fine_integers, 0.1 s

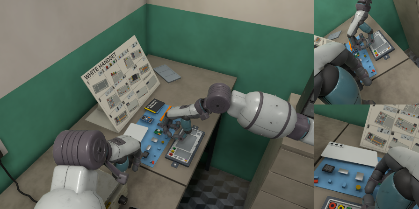R 627 -469 33, 7 30 -95, 99 -10 4, 0, tips 24 46 133, 27 69 136, 9 55 82. L 641 -190 153, 0 0 -100, -2 100 0, 30, tips 21 -33 153, 30 -83 155, 6 -83 154. Base. Camera 368 145 786, 35 -66 -66, -88 -47 0
62745,-46856,3320,-21747,-19797,-3833,0,2418,4553,13346,2738,6934,13551,851,5465,8188,64133,-18956,15342,352,-31394,41,3018,2103,-3262,15307,2969,-8315,15455,600,-8326,15401,0,0,0

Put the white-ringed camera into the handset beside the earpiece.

60661,-43741,3317,-21576,-19729,-3623,21,2437,4950,13146,2802,6624,13399,850,5506,8100,64142,-18994,15332,352,-31400,36,3014,2096,-3274,15262,2968,-8330,15423,602,-8346,15409,-1,-1,1
